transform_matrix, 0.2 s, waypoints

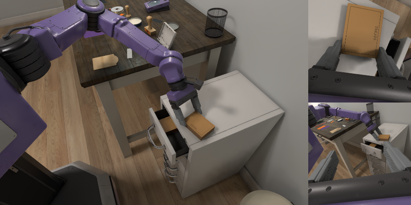R 360 -71 894, -4 99 -13, 100 3 -4, 94. L 475 443 641, 47 -27 -84, -50 -87 0, 71. Camera 543 18 1212, -30 59 -75, 92 39 -6
right matrix: 0.040 0.998 -0.039 0.360 0.135 0.033 0.990 -0.071 0.990 -0.044 -0.133 0.894; gripper: 0.094
left matrix: 0.728 -0.500 0.469 0.475 -0.423 -0.866 -0.267 0.443 0.540 -0.004 -0.842 0.641; gripper: 0.071

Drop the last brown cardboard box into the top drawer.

right matrix: 0.039 0.998 -0.039 0.360 0.135 0.033 0.990 -0.071 0.990 -0.044 -0.133 0.894
left matrix: 0.801 -0.433 0.414 0.473 -0.359 -0.900 -0.246 0.441 0.480 0.048 -0.876 0.667; gripper: 0.065
